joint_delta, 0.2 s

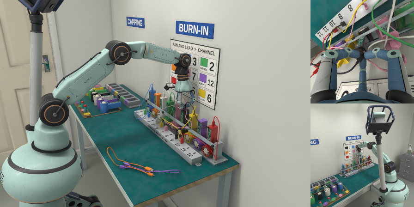R joints 3 39 59 -10 73 -30, 607 -72 173, -1 -17 -99, 87 49 -9, 12, tips 0 -14 133, 12 7 130, -10 8 133. Torso joints 208. Base. Camera -134 -1077 683, 45 81 -37, 87 -49 -1

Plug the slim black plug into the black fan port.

R500500499500502500489t500503498i500500500m503496498 B500500500
